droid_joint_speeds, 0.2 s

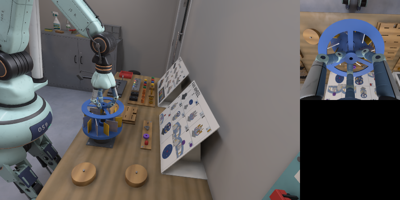R joints 2 7 119 0 47 -69, 386 -17 190, 0 0 -100, 40 92 0, 28, tips 0 -19 146, 21 12 146, -20 12 145. Torso joints 295. Base. Camera 607 -606 569, -4 88 -47, 98 12 14

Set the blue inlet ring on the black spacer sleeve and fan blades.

[0.00, 0.05, 0.03, 0.00, -0.08, 0.00, 0.91, 0.000, 0.000, 0.000, 0.000, 0.000, 0.000, 0.000, 0.000, 0.000, 0.000, 0.000, 0.000, 0.00]
